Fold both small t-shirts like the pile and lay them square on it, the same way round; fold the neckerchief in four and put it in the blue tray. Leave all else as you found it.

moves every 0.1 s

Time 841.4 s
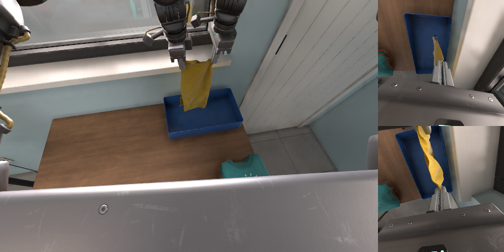C561 R525598375493599511482488598002e576510330 L495599369510598515497486599002e440513324

hold
hold
hold
hold
hold
hold
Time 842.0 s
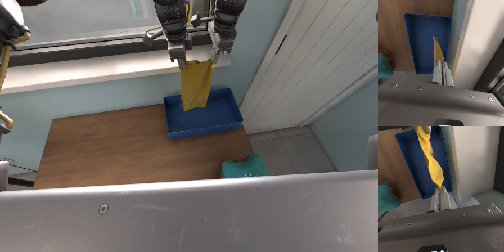C561 R525598375493599511482488598002e576510330 L495599369510598515497486599002e440513324

hold
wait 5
R500500501 L500500501
R500500503500500499500 L499500503500500499500
R499500505501500499500 L498500505
R498500507501500498500 L497500507501500498500
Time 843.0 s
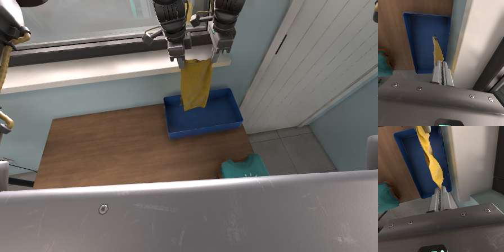C561 R525598377494599511482488598002e575510331 L494599371511598515497486599002e440513324

R498500508501500498500 L497501508
R499501509501500498500 L497502509501500498500
R499501509502500497500 L497503509501500497500
R499502509502500497500 L498504509502500496500
R499503509502500497500 L498505508502500496500
